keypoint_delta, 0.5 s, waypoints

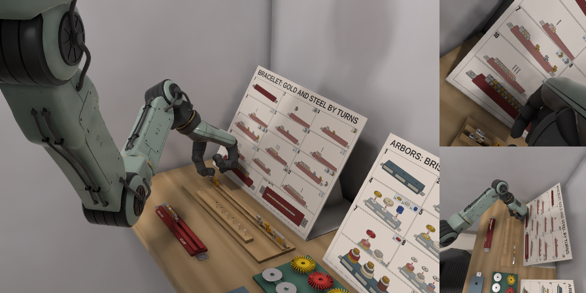R -16 711 1247, 7 99 -13, 91 -1 40, 2, tips 22 41 129, 24 72 131, 8 52 90, -13 49 80. Camera 756, -1 45 89, 100 2 0

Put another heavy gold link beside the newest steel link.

R500527500504501501495501498t500500500i499500499m500500500r500500500
